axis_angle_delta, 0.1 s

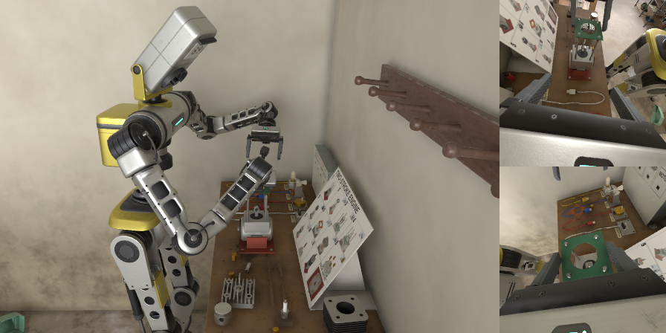R 352 72 222, -14 78 -62, 99 16 -2, 85. L 346 286 251, 0 -77 -64, -100 0 0, 110. Base. Camera 522 -1214 830, -14 91 -38, 99 15 1

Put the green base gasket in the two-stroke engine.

right position: 0.0 0.0 -0.3; gripper: 7.9
base: 0.0 0.0 0.0
